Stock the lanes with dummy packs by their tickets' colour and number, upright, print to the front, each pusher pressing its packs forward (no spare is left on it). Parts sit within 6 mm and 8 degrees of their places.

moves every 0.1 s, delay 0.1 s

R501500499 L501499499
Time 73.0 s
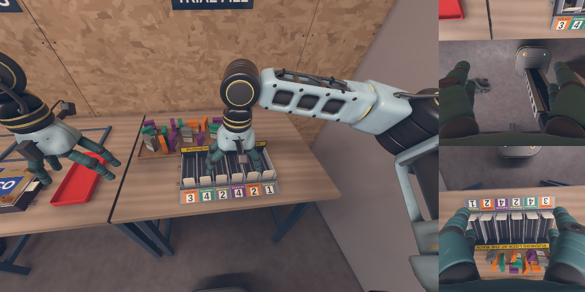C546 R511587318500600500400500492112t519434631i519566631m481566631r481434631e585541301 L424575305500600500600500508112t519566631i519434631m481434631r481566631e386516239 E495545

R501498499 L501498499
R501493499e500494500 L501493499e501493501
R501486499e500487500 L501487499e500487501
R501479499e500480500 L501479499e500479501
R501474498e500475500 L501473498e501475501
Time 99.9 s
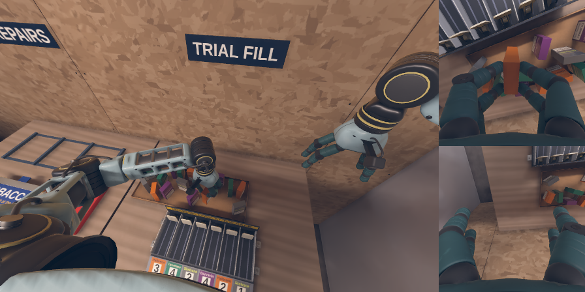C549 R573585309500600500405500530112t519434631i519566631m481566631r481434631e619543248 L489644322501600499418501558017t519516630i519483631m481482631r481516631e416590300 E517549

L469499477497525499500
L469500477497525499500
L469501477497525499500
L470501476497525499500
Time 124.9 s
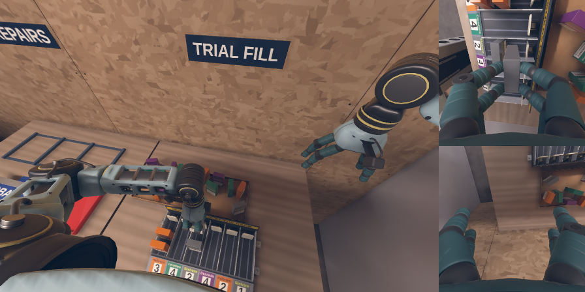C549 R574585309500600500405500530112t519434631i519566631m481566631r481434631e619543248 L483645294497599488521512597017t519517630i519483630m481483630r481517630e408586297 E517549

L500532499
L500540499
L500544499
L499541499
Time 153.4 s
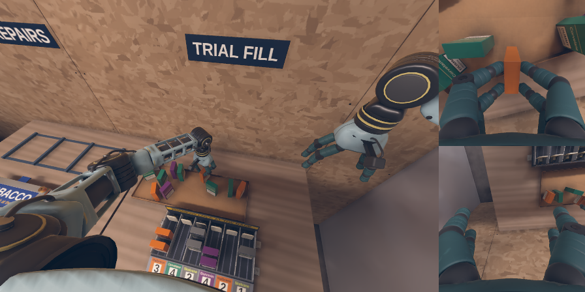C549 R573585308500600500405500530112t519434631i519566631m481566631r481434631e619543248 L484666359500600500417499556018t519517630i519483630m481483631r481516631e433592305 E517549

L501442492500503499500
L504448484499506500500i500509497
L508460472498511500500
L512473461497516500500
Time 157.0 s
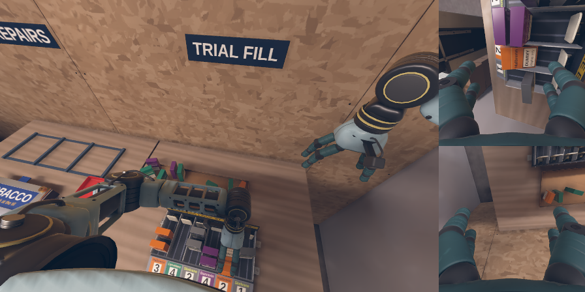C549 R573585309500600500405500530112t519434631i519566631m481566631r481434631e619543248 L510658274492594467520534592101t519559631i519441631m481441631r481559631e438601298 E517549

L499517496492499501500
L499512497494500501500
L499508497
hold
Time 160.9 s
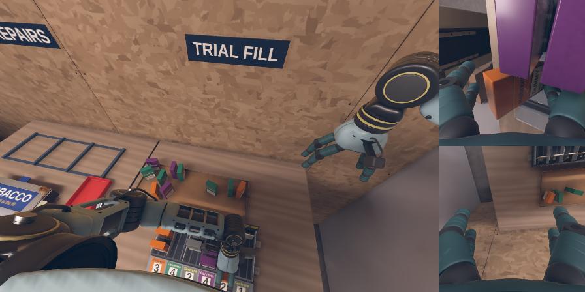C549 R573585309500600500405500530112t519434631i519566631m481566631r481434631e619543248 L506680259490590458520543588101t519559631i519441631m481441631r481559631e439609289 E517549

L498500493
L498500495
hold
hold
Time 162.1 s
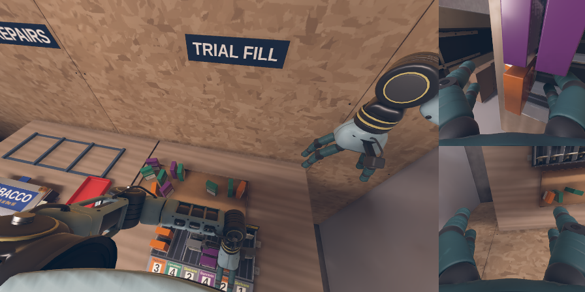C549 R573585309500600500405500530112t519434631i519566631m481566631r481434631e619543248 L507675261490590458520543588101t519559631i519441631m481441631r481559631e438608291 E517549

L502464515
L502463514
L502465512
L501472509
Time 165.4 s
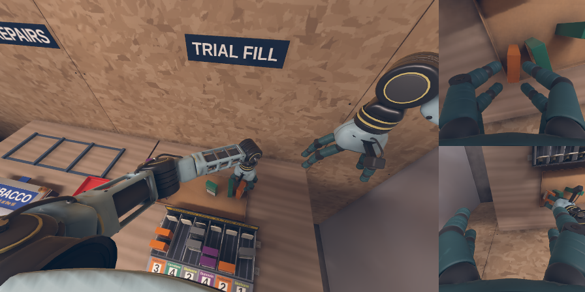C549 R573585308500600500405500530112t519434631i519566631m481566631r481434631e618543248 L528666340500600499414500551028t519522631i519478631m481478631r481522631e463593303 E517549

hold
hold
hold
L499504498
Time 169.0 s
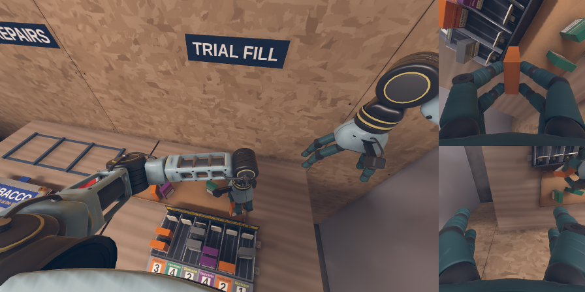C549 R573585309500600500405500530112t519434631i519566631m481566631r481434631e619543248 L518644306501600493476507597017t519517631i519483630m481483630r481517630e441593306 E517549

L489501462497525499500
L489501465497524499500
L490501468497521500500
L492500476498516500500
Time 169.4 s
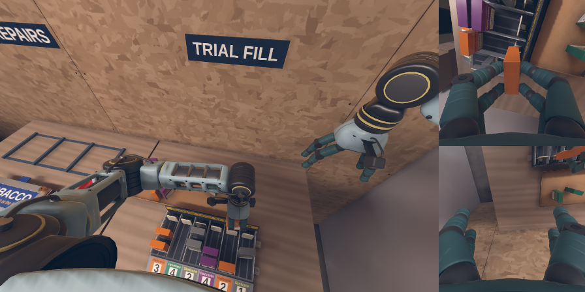C549 R573585309500600500405500530112t519434631i519566631m481566631r481434631e619543248 L515645294499599490505510599017t519517631i519483630m481483630r481517630e439594305 E517549

L495500483498511500500
L497500491
hold
hold
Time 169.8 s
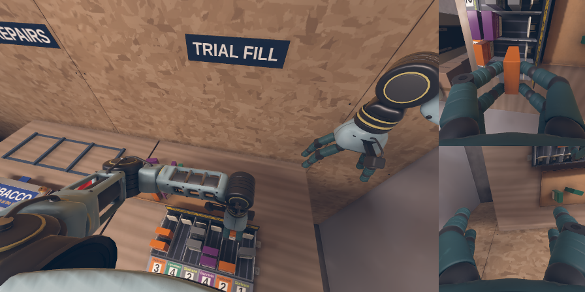C549 R573585309500600500405500530112t519434631i519566631m481566631r481434631e619543248 L513645287497599488521512597017t519517631i519483630m481483630r481517630e439594305 E517549

hold
L499504499499500500500
L500510499
L500522499498500500500
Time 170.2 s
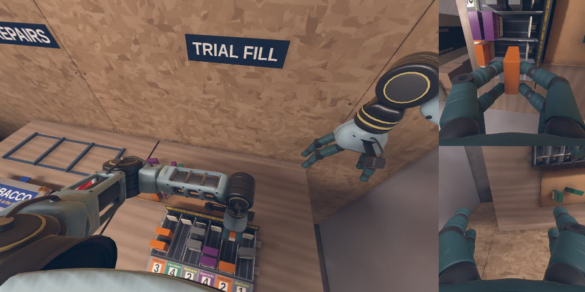C549 R573585309500600500405500530112t519434631i519566631m481566631r481434631e619543248 L513646287497599487521513597017t519517631i519483630m481483630r481517630e438595305 E517549

L501532499497500500500
L500541499
L500544499498500500500
L499541499
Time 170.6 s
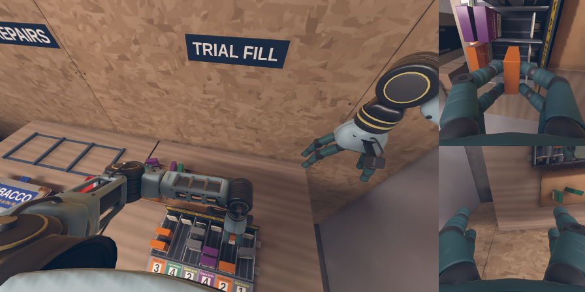C549 R573585309500600500405500530112t519434631i519566631m481566631r481434631e619543248 L513659287497599484521517596017t519517631i519483630m481483630r481517630e439598302 E517549

L499535499500500500500
L498524499
L499514500t500495498i500507498m500507498r500493498
L499506500t500498499i500502499m500502499r500498499
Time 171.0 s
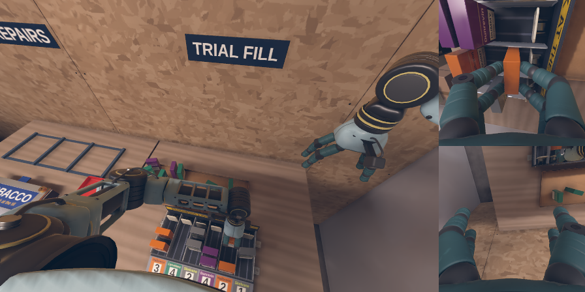C549 R573585309500600500405500530112t519434631i519566631m481566631r481434631e619543248 L513668287496599483521517596017t519517631i519483630m481483630r481517630e440600300 E517549

Lt500501500i500499500m500499500r500501500
L499500500t500503500i500497500m500497500r500503500
L499499500t500504500i500497500m500497500r500503500
L499495499
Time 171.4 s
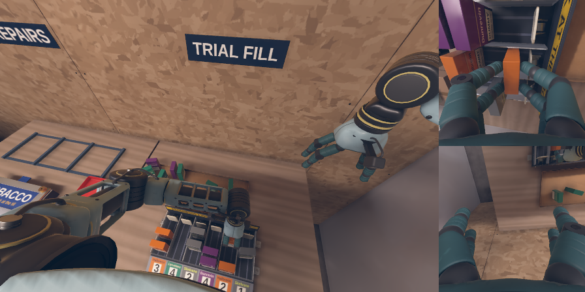C549 R573585309500600500405500530112t519434631i519566631m481566631r481434631e619543248 L513669287497599484521517596022t519519630i519481630m481481631r481519631e440600300 E517549

L499491499m500498500r500502500
L499483498500501500500t500501500i500499500m500498500
L499479500500503500500t500502500i500497500m500497500r500503500
L499480507501508499500
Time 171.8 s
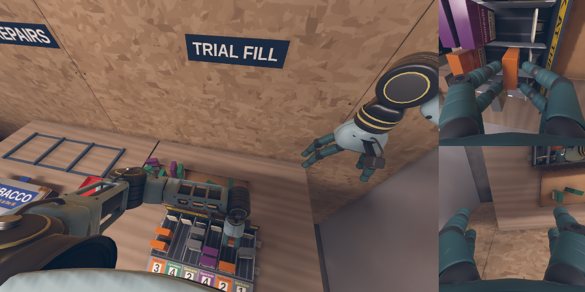C549 R573585309500600500405500530112t519434631i519566631m481566631r481434631e619543248 L513665287497599484522517596027t519522630i519479631m481478631r481522631e439599301 E517549

L499485516501513499500
L500492524502519498500
L500497530502522498500
L500500532502524497500
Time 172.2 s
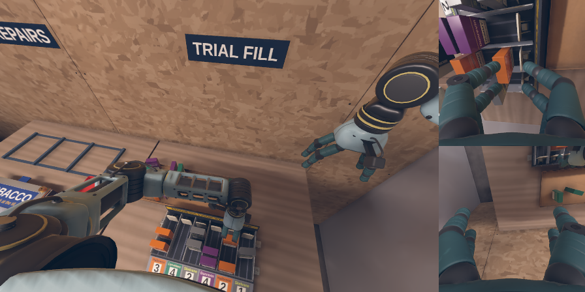C549 R573585309500600500405500530112t519434631i519566631m481566631r481434631e619543248 L513661292496599486537515592030t519523630i519477631m481477631r481523631e440597303 E517549

L500500533502525497500
L500500533502525497500
L500500533502525498500
L500500533502525498500
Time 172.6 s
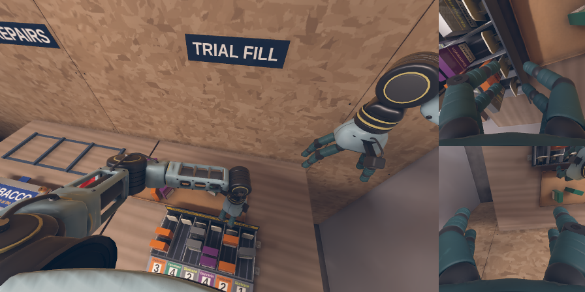C549 R573585309500600500405500530112t519434631i519566631m481566631r481434631e619543248 L514661305495599489565511575030t519523630i519476631m481477631r481524631e441592307 E517549

L500500533503525497500
L500500533503525497500
L501500533503525497500
L500499533502525497500
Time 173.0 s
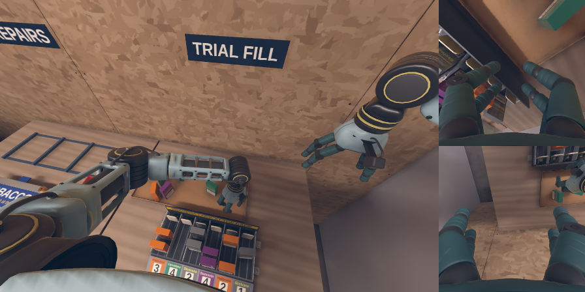C549 R573585309500600500405500530112t519434631i519566631m481566631r481434631e619543248 L514662315495600493582508556030t519523630i519476631m481477631r481524631e442589309 E517549

L500499533502525497500
L500500533502525497500
L500500533503525497500
L500500533503525497500
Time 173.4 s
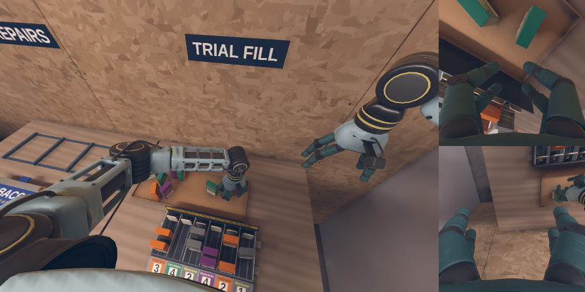C549 R573585309500600500405500530112t519434631i519566631m481566631r481434631e619543248 L514662327497600496595504530030t519523630i519476631m481477631r481524631e444586311 E517549

L500500533503524497500
L500504530502522497500
L500507526502520498500
L499511518502514498500
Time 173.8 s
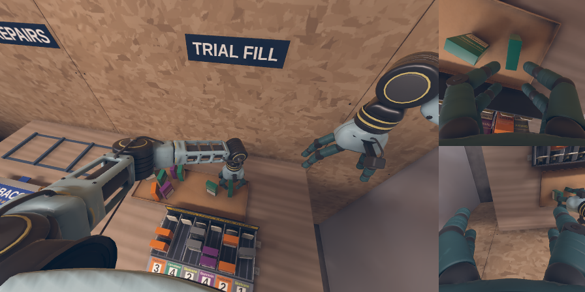C549 R573585308500600500405500530112t519434631i519566631m481566631r481434631e619543248 L515663339499600499600501500030t519523630i519476631m481477631r481524631e448584312 E517549

L499513509501508499500
L499510503
hold
hold
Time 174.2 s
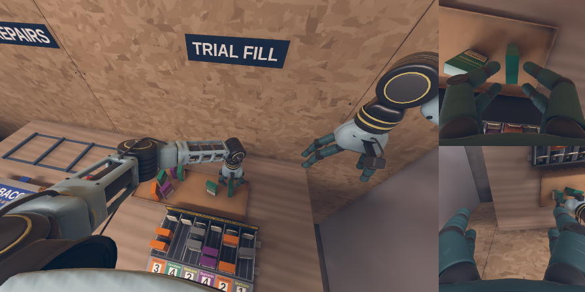C549 R573585308500600500405500530112t519434631i519566631m481566631r481434631e619543248 L515667342500600499600500493030t519523630i519476631m481477631r481524631e450585311 E517549

hold
L499505499501501500500
L499510499
L499516498
L499517499500501500500t500496500i500504500m500504500r500496500
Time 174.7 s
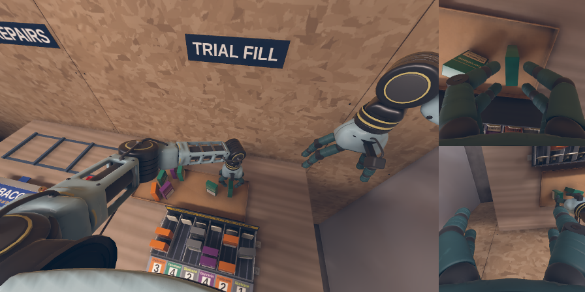C549 R573585308500600500405500530112t519434631i519566631m481566631r481434631e619543248 L515668342500600500600500492030t519523630i519476631m481477631r481524631e450585311 E517549

L498513499
L499507499t500496501
Lt500497501i500504501m500504501r500496501
Lt500499500i500503500m500503500r500497500
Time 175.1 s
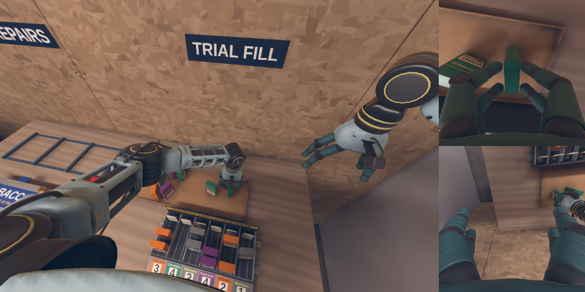C549 R573585308500600500405500530112t519434631i519566631m481566631r481434631e619543248 L515673342500600500600500491024t519519631i519480631m481480631r481520631e452587310 E517549

L499495499t500495498i500509498m500509498r500491498
L498488499t500498499i500502499m500502499r500498499
L499473499t500495499i500506498m500506498r500494498
L499458499t500492498i500510496m500511496r500489496
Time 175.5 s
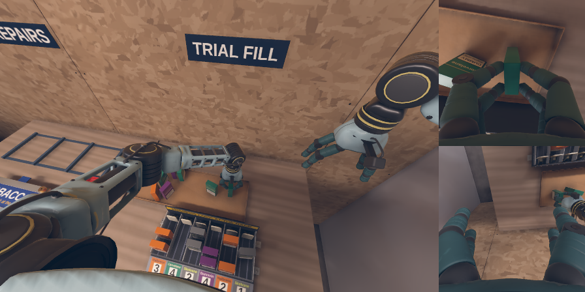C549 R573585308500600500405500530112t519434631i519566631m481566631r481434631e619543248 L515671342500600500600500491019t519517631i519482631m481482631r481518631e451586311 E517549

L499444499i500511496
L498437498500499500500
L493442493499496500500
L488453486499491501500
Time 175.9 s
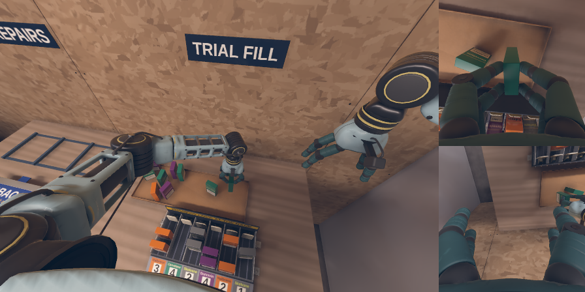C549 R573585308500600500405500530112t519434631i519566631m481566631r481434631e619543248 L515656342500600501600500491017t519516631i519483630m481483631r481517630e446580314 E517549

L480471478498485502500
L474486471498480503500
L470496467497476503500
L468500465497475503500
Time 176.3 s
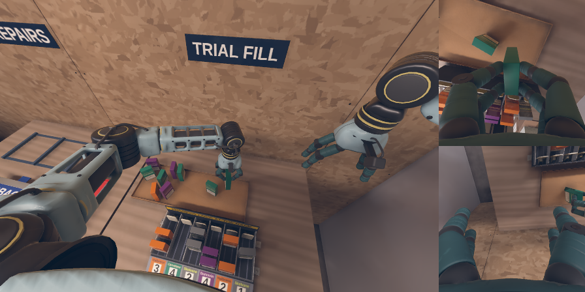C549 R573585308500600500405500530112t519434631i519566631m481566631r481434631e619543248 L508643335499600499600501509017t519516631i519483630m481483631r481517630e434576314 E517549

L468501464497475503500
L468502464497475503500
L468502464497474503500
L468501464497474503500
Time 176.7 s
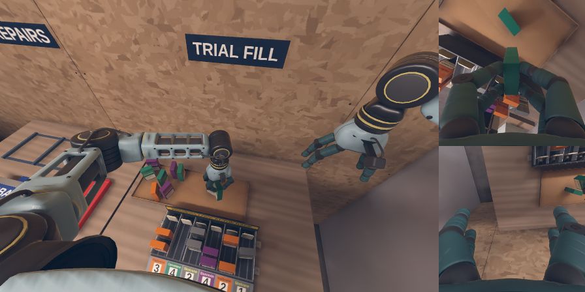C549 R573585308500600500405500530112t519434631i519566631m481566631r481434631e619543248 L499643325497600496594504534017t519516631i519483630m481483631r481517630e426577312 E517549

L468501464497474503500
L468501464497475503500
L468501464497475503500
L468502464497475503500
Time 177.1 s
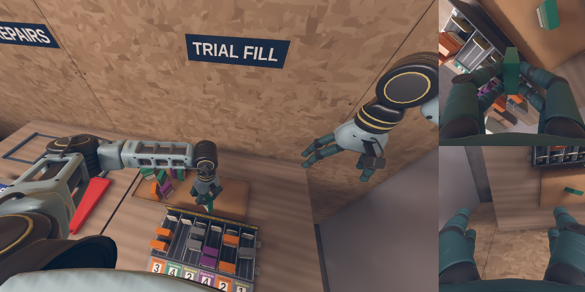C549 R573585309500600500405500530112t519434631i519566631m481566631r481434631e619543248 L489644313496600493580508560017t519516631i519483630m481483631r481517630e416577307 E517549

L468502464497475503500
L468501464497475503500
L468501464497475504500
L468501464497475504500
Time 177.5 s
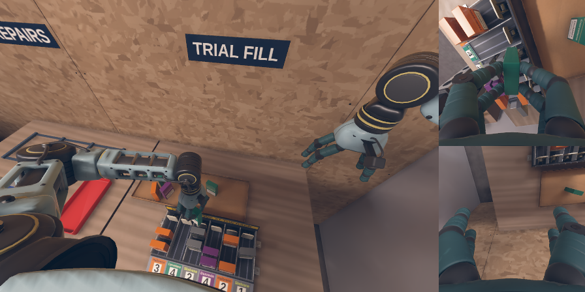C549 R574585309500600500405500530112t519434631i519566631m481566631r481434631e619543248 L477644300496599488556512582017t519516631i519483630m481483631r481517630e403576299 E517549

L469501465498475503500
L471501467498477503500
L477501473498482502500
L484500481498487502500
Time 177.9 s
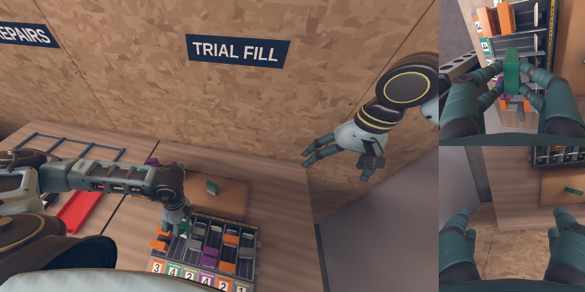C549 R574585309500600500405500530112t519434631i519566631m481566631r481434631e619543248 L466645289496599485530516594017t519516631i519483630m481483631r481517630e394571291 E517549

L492500489
hold
hold
hold
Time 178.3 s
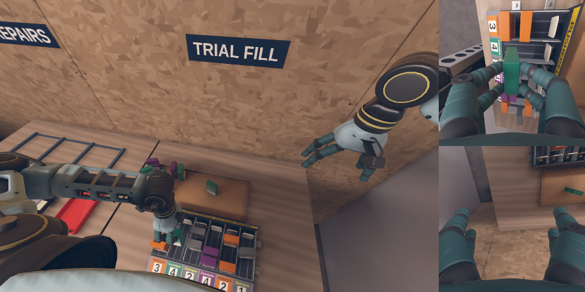C549 R574585309500600500405500530112t519434631i519566631m481566631r481434631e619543248 L464645285497599483522517596017t519516631i519483630m481483631r481517630e392570289 E517549

L500499499500500500500
hold
L499502498
L499507497
L498517495
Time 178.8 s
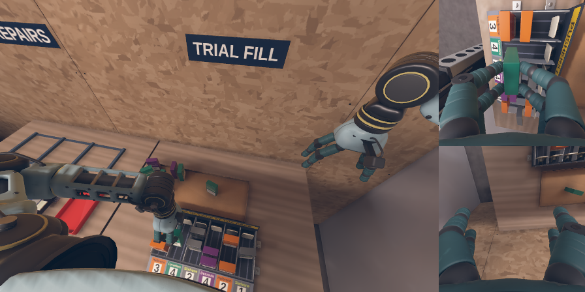C549 R574585309500600500405500530112t519434631i519566631m481566631r481434631e619543248 L463645285496598483522517596017t519516631i519483630m481483631r481517630e392570289 E517549

L498528492
L498537489
L498542486
L497541486
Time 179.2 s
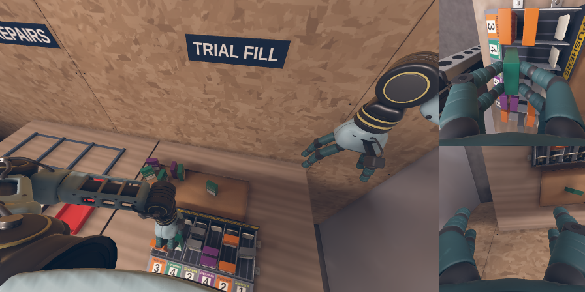C549 R574585309500600500405500530112t519434631i519566631m481566631r481434631e619543248 L463655283496598483522518596017t519516631i519483630m481483631r481517630e393574289 E517549

L497537487
L498529490
L498519493
L499510496t500497499i500505498m500506498r500495498
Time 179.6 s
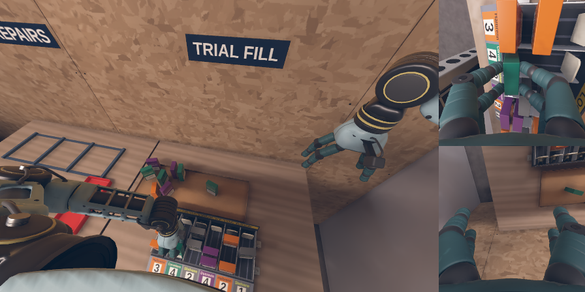C549 R574585309500600500405500530112t519434631i519566631m481566631r481434631e619543248 L462668279496598483522518596017t519516631i519483630m481483631r481517630e395580288 E517549

L500503499t500501500i500501500m500501500r500501500
Lt500502500i500498500m500498500r500502500
Lt500504500i500496500m500496500r500504500
L500498500m500496500
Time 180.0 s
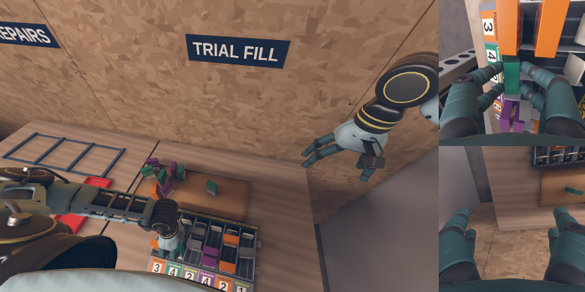C549 R574585309500600500405500530112t519434631i519566631m481566631r481434631e619543248 L462669279496598483522517596022t519519631i519481631m481481631r481519631e396581288 E517549

L499495499t500503500r500502500
L499489499r500501500
L499482498m500499500r500501500
L497480503501503500500t500502500i500498500m500498500r500503500
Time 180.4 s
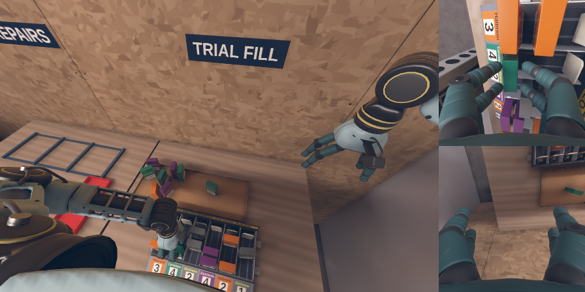C549 R574585309500600500405500530112t519434631i519566631m481566631r481434631e619543248 L462667279497598483522517596027t519521631i519478631m481479631r481521631e395580288 E517549

L494482511501508499500t500502500m500498500
L489487522501514499500
L486493532501520498500
L483497539501523498500
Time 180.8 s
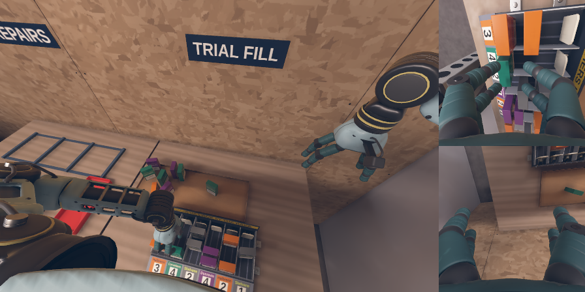C549 R574585309500600500405500530112t519434631i519566631m481566631r481434631e619543248 L459661285496599485535516592030t519523631i519477631m481477631r481524631e392574288 E517549

L482500542502525497500
L482500543502525497500
L482500543502525497500e499488504
L482500542502525498500
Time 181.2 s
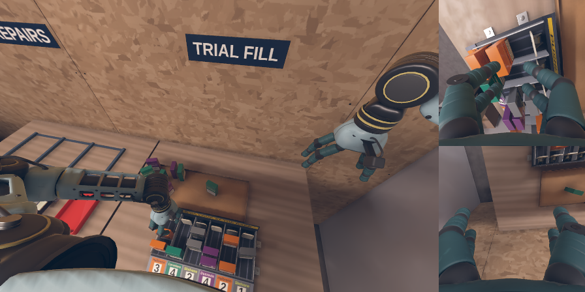C549 R574585309500600500405500530112t519434631i519566631m481566631r481434631e619543248 L453661300495599488560513579031t519523631i519477631m481477631r481524631e391570288 E517549

L482500542503525498500
L482500543503525498500
L482500543503525497500
L482500543502525497500
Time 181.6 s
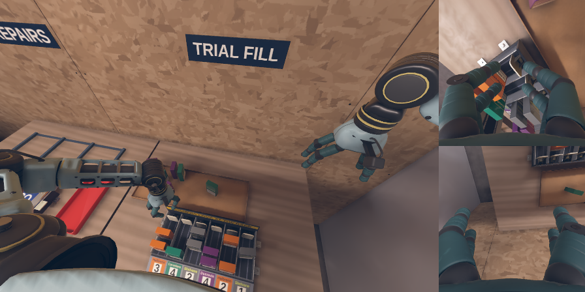C549 R574585309500600500405500530112t519434631i519566631m481566631r481434631e619543248 L448661313495599491579510561031t519523631i519477631m481477631r481524631e391568289 E517549

L482500542502525497500
L482500543502525498500
L482500542503525498500
L482500543503525498500
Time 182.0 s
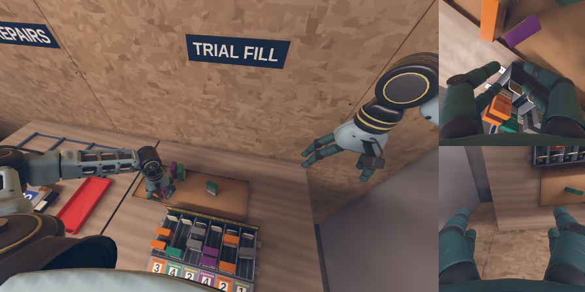C549 R574585309500600500405500530112t519434631i519566631m481566631r481434631e619543248 L442662328496600494593506536031t519523631i519477631m481477631r481524631e392568290 E517549

L482499542503525497500
L482499543502525497500
L483500543503525497500
L484503539503524498500
